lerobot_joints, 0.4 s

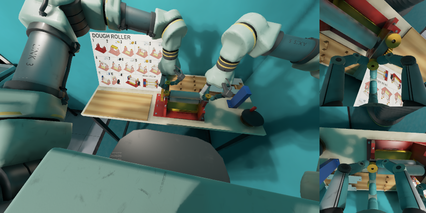R joints 99 36 -87 115 -119 116 154, 434 -144 152, 0 0 -100, 40 92 0, 21, tips 0 -19 147, 16 8 146, -17 9 147. L joints 112 17 -111 96 -96 88 -156, 488 43 137, 0 0 -100, -92 40 0, 22, tips 0 19 132, 16 -9 132, -17 -8 132. Torso joints 311. Base. Camera 97 12 514, 56 10 -83, 18 -98 0
{"right_j1.pos": 98.7, "right_j2.pos": 36.5, "right_j3.pos": -86.9, "right_j4.pos": 115.2, "right_j5.pos": -119.0, "right_j6.pos": 115.9, "right_j7.pos": 154.4, "right_grip.pos": 15, "right_thumb_x.pos": 0.0, "right_thumb_y.pos": -18.9, "right_thumb_z.pos": 146.5, "right_index_x.pos": 16.1, "right_index_y.pos": 8.1, "right_index_z.pos": 146.5, "right_middle_x.pos": -16.7, "right_middle_y.pos": 9.2, "right_middle_z.pos": 147.0, "left_j1.pos": 112.2, "left_j2.pos": 16.5, "left_j3.pos": -110.9, "left_j4.pos": 96.2, "left_j5.pos": -96.0, "left_j6.pos": 88.3, "left_j7.pos": -156.3, "left_grip.pos": 15, "left_thumb_x.pos": 0.0, "left_thumb_y.pos": 19.2, "left_thumb_z.pos": 132.0, "left_index_x.pos": 15.8, "left_index_y.pos": -9.1, "left_index_z.pos": 132.2, "left_middle_x.pos": -17.1, "left_middle_y.pos": -7.9, "left_middle_z.pos": 132.1, "t1.pos": 310.8, "forward.pos": 0.0, "left.pos": 0.0, "turn_left.pos": 0.0}

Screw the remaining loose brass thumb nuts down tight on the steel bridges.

{"right_j1.pos": 101.7, "right_j2.pos": 36.4, "right_j3.pos": -91.0, "right_j4.pos": 115.0, "right_j5.pos": -115.4, "right_j6.pos": 111.4, "right_j7.pos": 121.7, "right_grip.pos": 19, "right_thumb_x.pos": 0.0, "right_thumb_y.pos": -21.9, "right_thumb_z.pos": 146.5, "right_index_x.pos": 18.1, "right_index_y.pos": 11.1, "right_index_z.pos": 146.6, "right_middle_x.pos": -19.7, "right_middle_y.pos": 10.2, "right_middle_z.pos": 147.0, "left_j1.pos": 111.6, "left_j2.pos": 16.7, "left_j3.pos": -109.8, "left_j4.pos": 96.2, "left_j5.pos": -97.1, "left_j6.pos": 89.6, "left_j7.pos": -121.8, "left_grip.pos": 20, "left_thumb_x.pos": 0.0, "left_thumb_y.pos": 22.2, "left_thumb_z.pos": 132.0, "left_index_x.pos": 18.8, "left_index_y.pos": -11.1, "left_index_z.pos": 132.2, "left_middle_x.pos": -19.1, "left_middle_y.pos": -9.9, "left_middle_z.pos": 132.1, "t1.pos": 310.8, "forward.pos": 0.1, "left.pos": -0.1, "turn_left.pos": 0.0}
